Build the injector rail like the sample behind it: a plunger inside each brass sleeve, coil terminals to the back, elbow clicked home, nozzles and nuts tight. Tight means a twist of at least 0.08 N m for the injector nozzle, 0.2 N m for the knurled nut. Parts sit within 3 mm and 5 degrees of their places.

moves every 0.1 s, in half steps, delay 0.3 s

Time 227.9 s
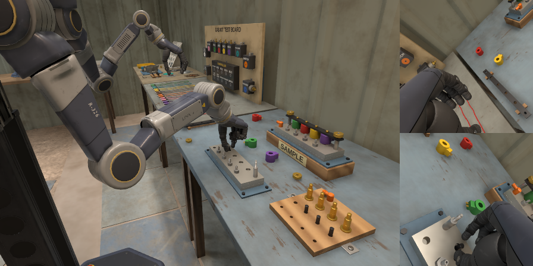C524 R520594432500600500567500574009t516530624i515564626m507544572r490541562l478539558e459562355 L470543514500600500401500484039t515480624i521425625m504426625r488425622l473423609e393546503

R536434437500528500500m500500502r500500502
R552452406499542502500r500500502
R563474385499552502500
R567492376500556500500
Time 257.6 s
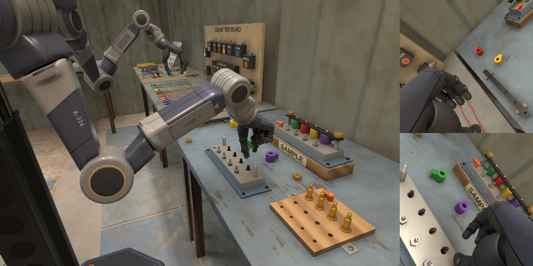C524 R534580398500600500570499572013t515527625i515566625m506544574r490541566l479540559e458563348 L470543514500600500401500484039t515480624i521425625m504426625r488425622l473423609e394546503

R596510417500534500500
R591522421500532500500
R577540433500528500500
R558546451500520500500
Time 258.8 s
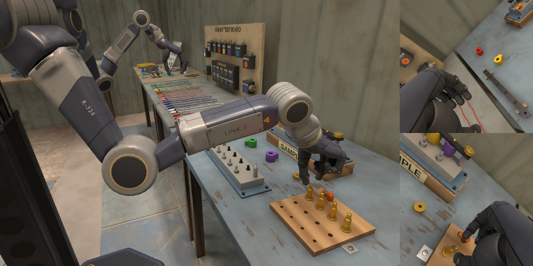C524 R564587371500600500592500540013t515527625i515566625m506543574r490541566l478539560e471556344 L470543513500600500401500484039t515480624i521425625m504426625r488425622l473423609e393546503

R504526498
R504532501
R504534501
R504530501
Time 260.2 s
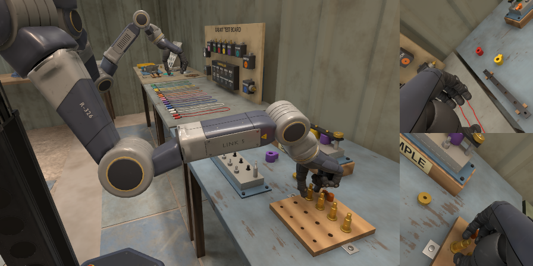C524 R564595371500600500592500540013t515527625i515566625m506543574r490541566l478539560e469557344 L470543513500600500401500484039t515480624i521425625m504426625r488425622l473423609e393546503

Rt500505500i500495500
Rt500505500i501495500
Rt500503499i500497499
Rt501508497i501492497m500500499r500500499l501501498
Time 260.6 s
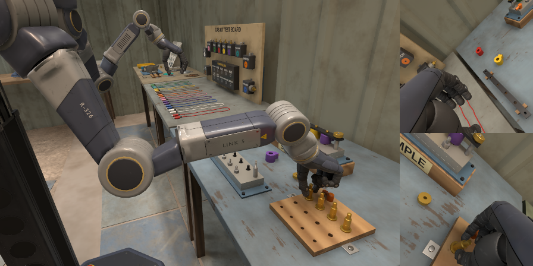C524 R564596371500600500592500540003t515534625i515560626m506543574r490541566l478539560e469557344 L470543513500600500401500484039t515480624i521425625m504426625r488425622l473423609e393546503

Rt501513495i502487495m500500497r500500497
Rt502515495i503486495l501501497
R504496501i503486495m500500497r500500497
R504482501i502486495m500500497r500500497l501500498
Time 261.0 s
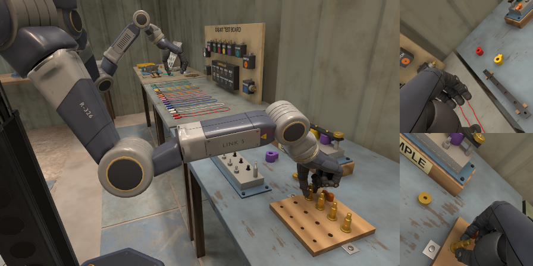C524 R564596371500600500592500540001t515535624i516558625m506543574r490541565l479539559e469557344 L470543513500600500401500484039t515480624i521425625m504426625r488425622l473423609e393546503

R503462502m500500497l500500498
R499442504m500500497r500500497l500500498
R488442523
R469462549499498502500m500500497r500501497l500501498
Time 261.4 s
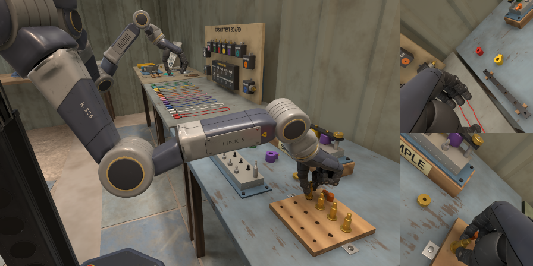C524 R564592371500600500592500540000t515536624i516558625m506544570r490541562l479540556e470557344 L470543513500600500401500484039t515480624i521425625m504426625r488425622l473423609e393546503

R449484576499496502500
R433496597502494501500
R425502611502494501500m500500497r500501498l500501498
R421504613499494502500
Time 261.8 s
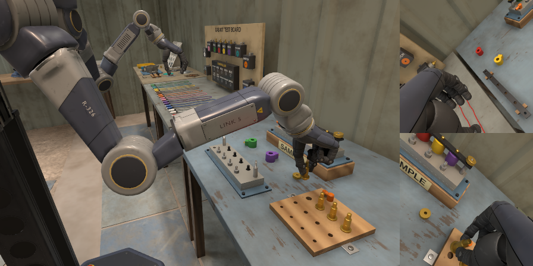C524 R558581379500600500591500541000t515536624i516558625m506544567r490541559l478540554e468558346 L470543513500600500401500484039t515480624i521425625m504426625r488425622l473423609e393546503

R421506613499494502500
R423506615502494501500m500501499r500501499l500500499e472510514
R426504610502494501500
R430504602500494500500
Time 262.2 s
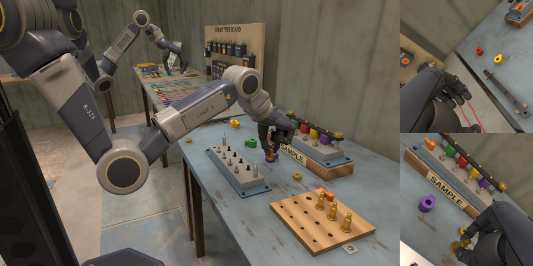C524 R541581403500600500589500545000t515536624i516558625m506544564r490542557l478542552e462561352 L470543514500600500401500484039t515480624i521425625m504426625r488425622l473423609e393546503

R444504583
R464502555502496501500
R483504530
R494504511
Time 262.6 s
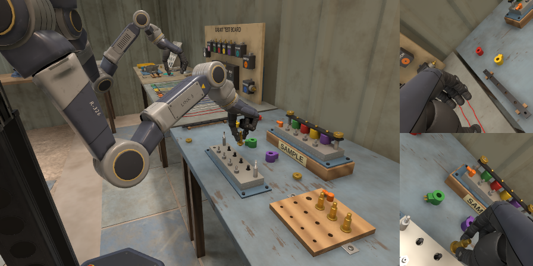C524 R524581426500600500587500549000t515536624i516558625m506545563r490543556l478541551e461561357 L470543514500600500401500484039t515480624i521425625m504426625r488425622l473423609e393546503

hold
hold
hold
R503506500
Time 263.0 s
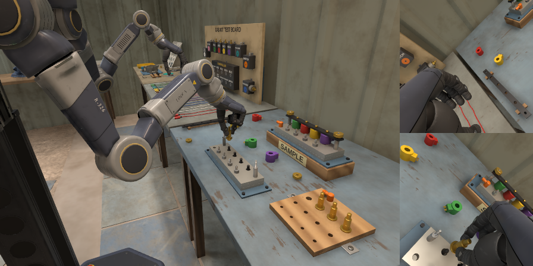C524 R520581431500600500587500550000t515536624i516558625m506545563r490543556l478541551e462561358 L470543513500600500401500484039t515480624i521425625m504426625r488425622l473423609e393546503

R503510500
R503516500
R503524500
R503524500
R503522500
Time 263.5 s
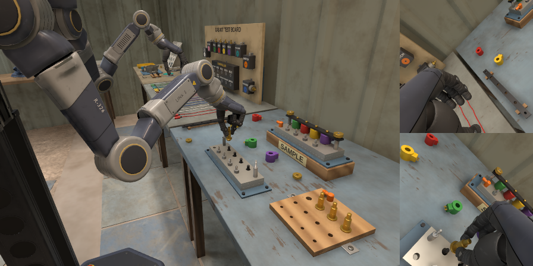C524 R520582431500600500587500550000t515536624i516558625m506545563r490543556l478541551e461561358 L470543514500600500401500484039t515480624i521425625m504426625r488425622l473423609e393546503

R504516501
R504514501
R503514500
R503514500
